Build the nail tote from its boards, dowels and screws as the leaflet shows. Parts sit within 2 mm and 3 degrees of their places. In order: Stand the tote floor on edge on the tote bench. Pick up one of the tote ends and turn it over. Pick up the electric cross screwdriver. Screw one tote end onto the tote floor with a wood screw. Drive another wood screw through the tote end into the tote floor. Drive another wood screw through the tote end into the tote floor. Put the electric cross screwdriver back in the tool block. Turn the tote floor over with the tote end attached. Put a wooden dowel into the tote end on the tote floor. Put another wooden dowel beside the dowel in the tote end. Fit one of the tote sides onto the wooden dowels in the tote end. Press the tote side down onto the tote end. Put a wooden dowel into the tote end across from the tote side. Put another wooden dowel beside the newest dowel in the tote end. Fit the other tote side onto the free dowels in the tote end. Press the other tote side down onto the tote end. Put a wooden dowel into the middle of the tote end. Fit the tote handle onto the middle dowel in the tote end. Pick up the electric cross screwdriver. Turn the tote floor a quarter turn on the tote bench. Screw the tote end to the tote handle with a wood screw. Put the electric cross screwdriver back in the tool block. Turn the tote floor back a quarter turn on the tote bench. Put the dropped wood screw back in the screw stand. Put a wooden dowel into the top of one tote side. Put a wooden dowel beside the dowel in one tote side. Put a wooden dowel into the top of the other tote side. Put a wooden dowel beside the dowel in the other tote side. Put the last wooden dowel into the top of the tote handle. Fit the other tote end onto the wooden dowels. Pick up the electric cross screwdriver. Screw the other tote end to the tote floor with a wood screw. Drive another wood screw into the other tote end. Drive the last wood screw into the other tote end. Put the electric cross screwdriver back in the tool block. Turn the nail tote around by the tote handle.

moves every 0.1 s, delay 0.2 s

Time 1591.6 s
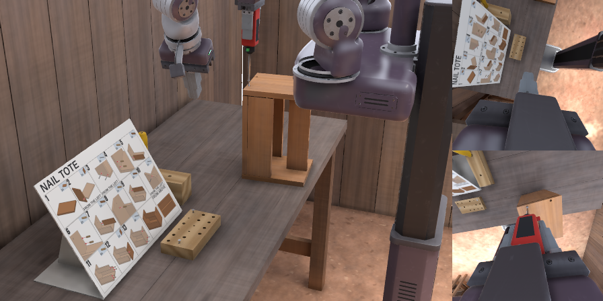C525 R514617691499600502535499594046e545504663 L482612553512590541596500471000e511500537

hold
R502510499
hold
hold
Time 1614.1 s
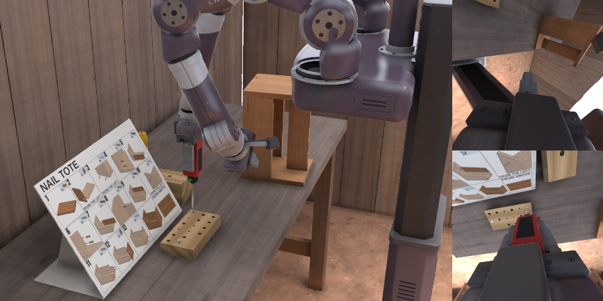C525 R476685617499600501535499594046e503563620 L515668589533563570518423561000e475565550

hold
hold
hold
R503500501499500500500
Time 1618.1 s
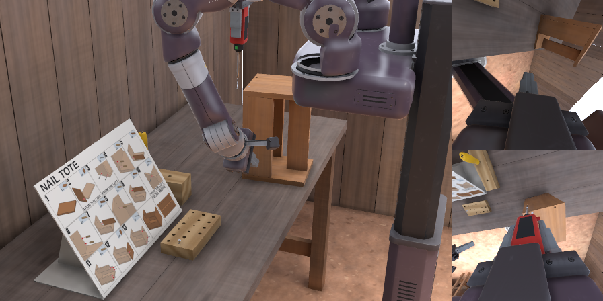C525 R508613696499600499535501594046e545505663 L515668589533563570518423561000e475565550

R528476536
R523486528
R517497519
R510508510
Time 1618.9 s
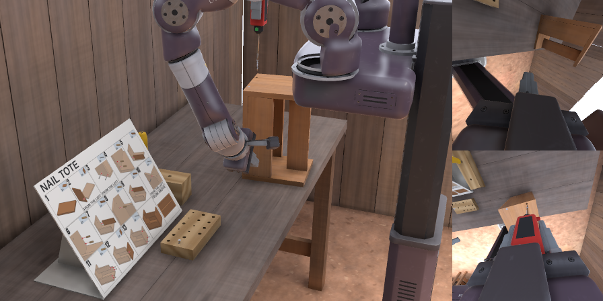C525 R520609714500600500535500594046e551505671 L515668590533564570518423561000e475565550

hold
R501498499
hold
hold
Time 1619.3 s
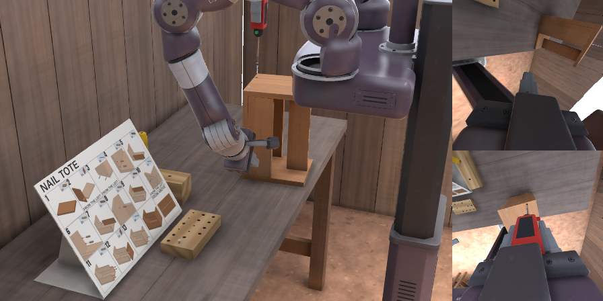C525 R520610714500600500535500594046e551506671 L515668589533563570518423561000e475565550

hold
R501497498
R500497497
hold
R501498498
hold
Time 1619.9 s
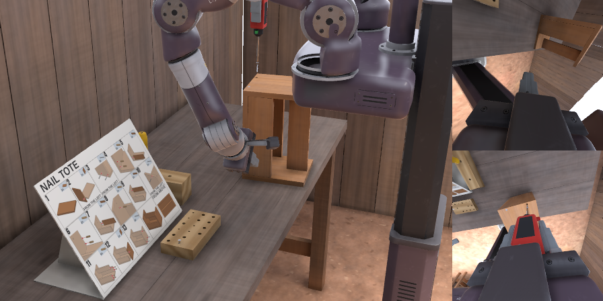C525 R520610713500600500535500594046e551506671 L515668590533564570518423561000e475565550

hold
R501501498
R500504498
R500505498
R500504499
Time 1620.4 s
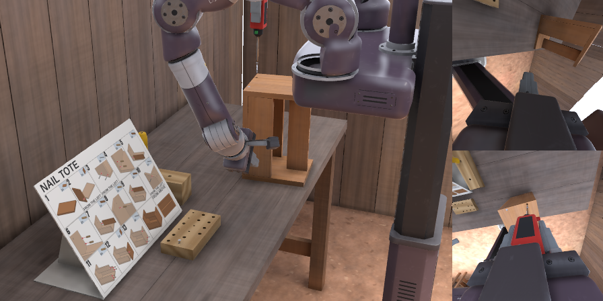C525 R520611713500600500535500594046e551506671 L515668590533564570518423561000e475565550

R501504499
R501503499
hold
hold
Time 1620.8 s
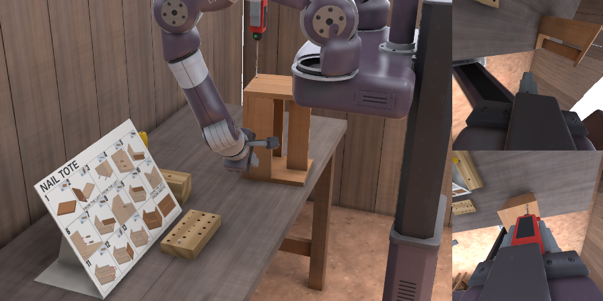C525 R520613713500600500535500594046e550507672 L515668590533563570518423561000e475565550

hold
R501502499
R501506499
R501508499
R501507499501500500500
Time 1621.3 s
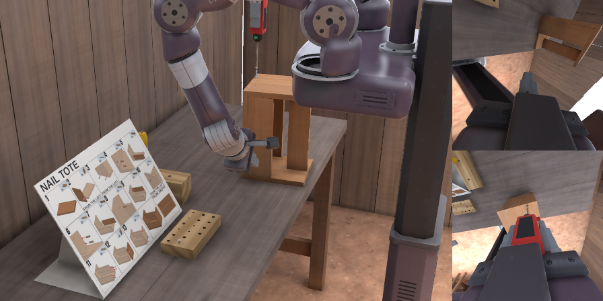C525 R520615713500600500535500594046e549508673 L515668589533563570518423561000e475565550

R501506498
R501504498
R501503498
hold
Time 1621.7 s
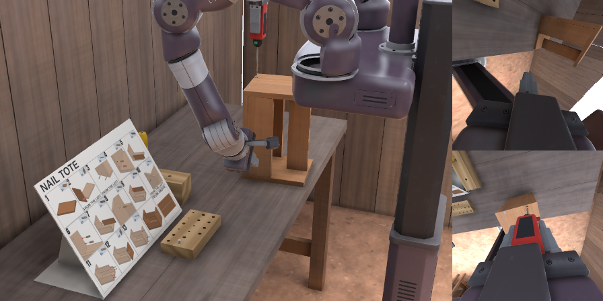C525 R520618713500600501535499594046e549509674 L515668589533563570518423561000e475565550

hold
hold
hold
hold
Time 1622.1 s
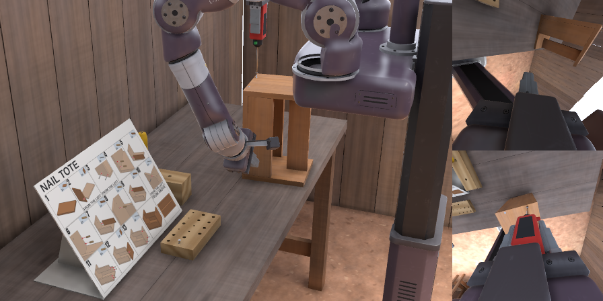C525 R520618713500600501535499594046e548510674 L515668589533563570518423561000e475565550

R501503499
R501506499
R501508499
R502509499
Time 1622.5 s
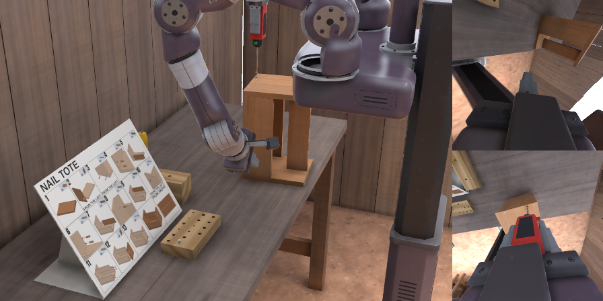C525 R520618713500600501535499594046e548510674 L515668589533563570518423561000e475565550

R502510500
R501510500
R501511500
hold
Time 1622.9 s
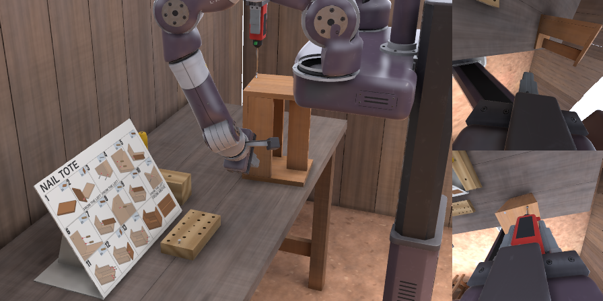C525 R520618713500600501535499594046e548510675 L515668589533563570518423561000e475565550

hold
hold
R501511500
hold
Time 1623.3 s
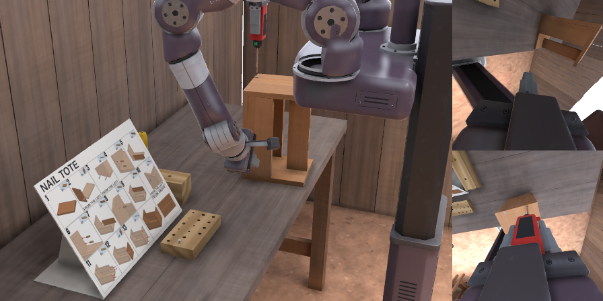C525 R520619713500600501535499594046e548510675 L515668589533563570518423561000e475565550

hold
hold
R501511500
hold
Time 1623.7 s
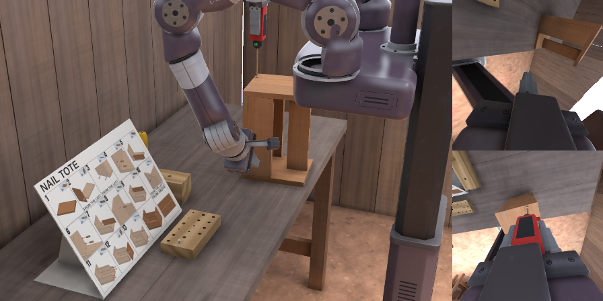C525 R520619713500600501535499594046e548511675 L515668589533563570518423561000e475565550

hold
hold
R501510500
R501511500
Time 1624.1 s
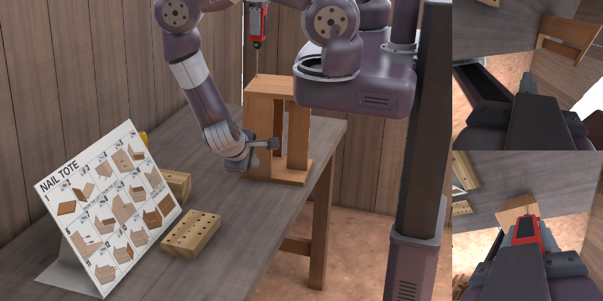C525 R520619713500600501535499594046e548511675 L515668589533563570518423561000e475565550

hold
hold
hold
R501511500
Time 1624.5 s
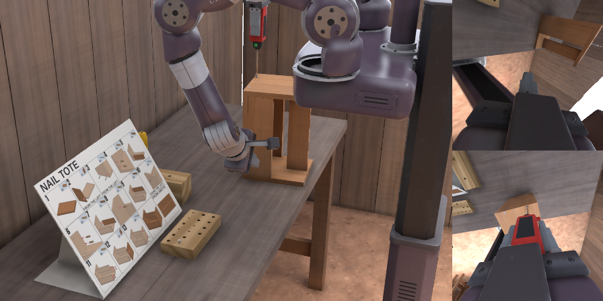C525 R520620713500600501534499594046e548511675 L515668589533563570518423561000e475565550

hold
hold
R501511500
hold
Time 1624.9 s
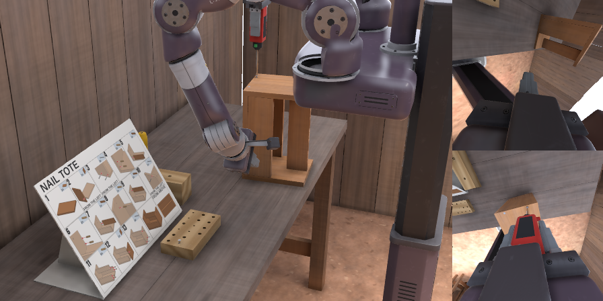C525 R520620713500600501534499594046e548511675 L515668589533563570518423561000e475565550

hold
hold
R501511500
hold
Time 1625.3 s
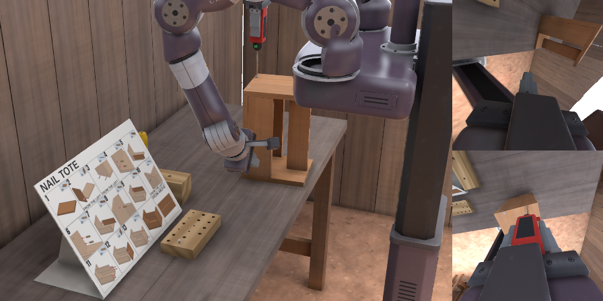C525 R520621713500600501534499594046e547511675 L515668589533563570518423561000e475565550

hold
R501511500
hold
R501511500
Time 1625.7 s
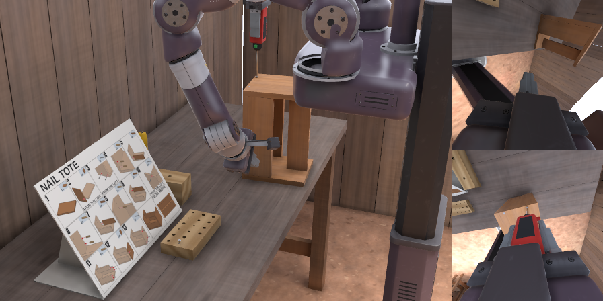C525 R520621713500600501534499594046e547512676 L515668589533563570518423561000e475565550

hold
R501511500
hold
R501511500
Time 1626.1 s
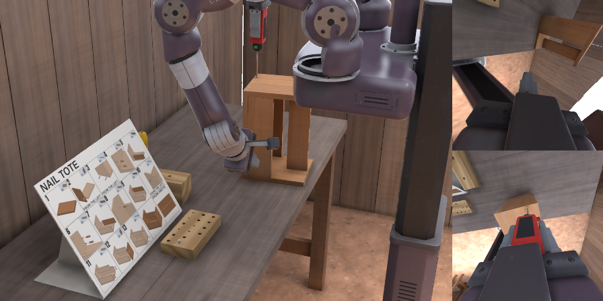C525 R520621713500600501534499594046e547512676 L515668589533563570518423561000e475565550

hold
R501511500
hold
R501511500
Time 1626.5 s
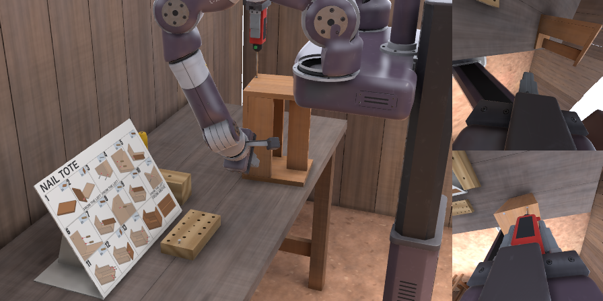C525 R520621713500600501534499594046e547512676 L515668589533563570518423561000e475565550

hold
R501511500
hold
R501511500
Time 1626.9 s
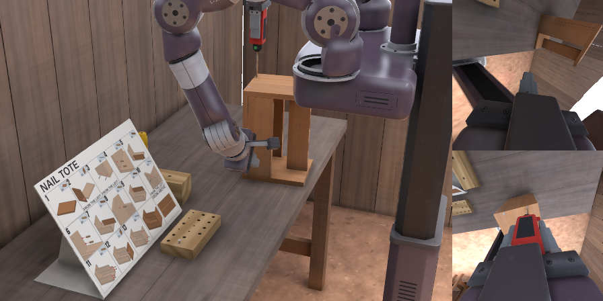C525 R520622713500600501534499594046e547512676 L515668589533563570518423561000e475565550

hold
R501511500
hold
hold
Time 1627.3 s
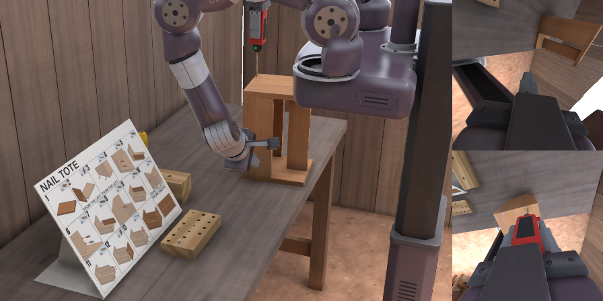C525 R520622713500600501534499594046e547512676 L515668589533563570518423561000e475565550

hold
hold
hold
R501511500
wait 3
R501512500 L500500502499500500500
hold
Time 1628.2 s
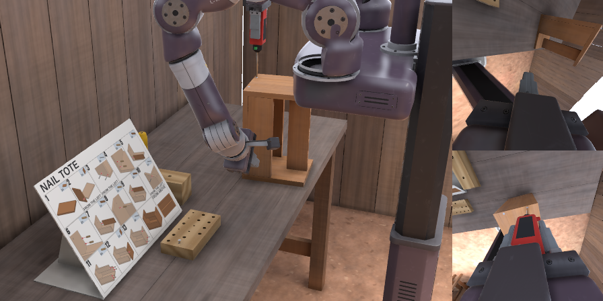C525 R520622713500600501533499594046e547512676 L515668589533563570518423561000e475565550

hold
hold
R501509500 L500500500
R501505499 L501500498
R498497496 L502499497
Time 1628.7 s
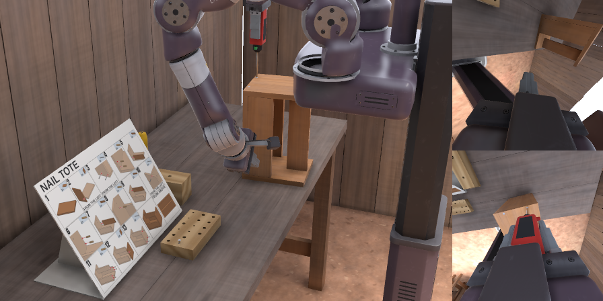C525 R520622713500600501533499594046e547512676 L515668589533564570518423562000e475565551

R494489490 L502499497
R486487478 L503499496
R479490465 L503500493
R474500457 L504500491
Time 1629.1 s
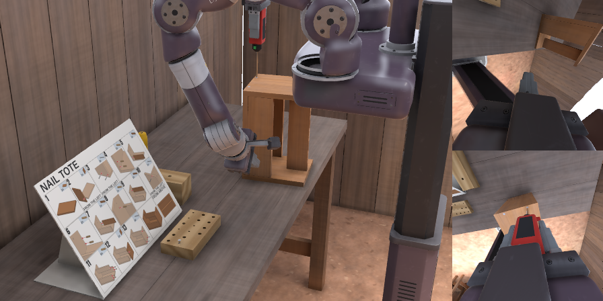C525 R518620711501600502535498594046e547510672 L515668588533564569518424562000e475565548

R472509453 L504500490
R473516452 L505500489
R475518453 L506500489
R478520451 L506500488
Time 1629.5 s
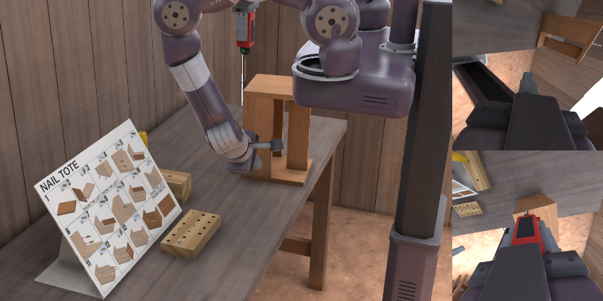C525 R507622693500600501535499594046e539510664 L517668585533564570518423562000e475566544

R481521451499500501500 L506500488
R483524449 L507499487
R483524449 L507499487
R484525448 L507500486
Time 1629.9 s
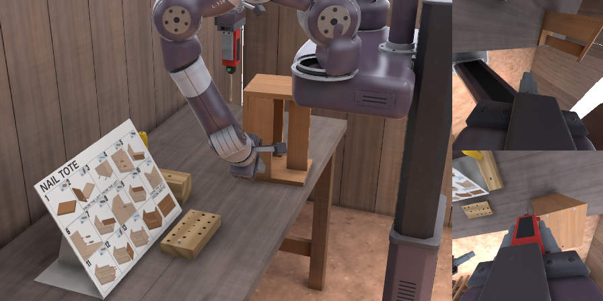C525 R498631674500600501535499593046e530514655 L519668580533564570518423562000e476566536

R484525448 L507500486
R486526448 L507500485
R486526448499500501500 L507500485
R486525448 L508500485
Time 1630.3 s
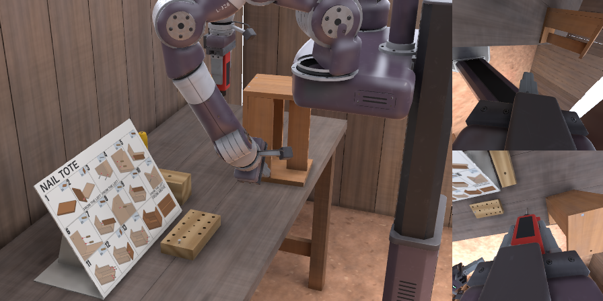C525 R492642653500600501536499593046e519522644 L521668575533563570518423561000e477567527

R485525448 L508499486
R485524448 L507499487
R485524447 L507500488
R485523447 L507500489
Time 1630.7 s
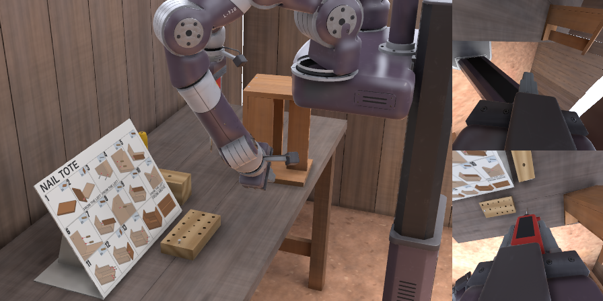C525 R486653631500600501536499593046e512532629 L524668569533563570518423561000e480567517

R484523447 L507499489499500500500
R484523447 L507499489
R484522448 L507499489
R483522447 L507499490
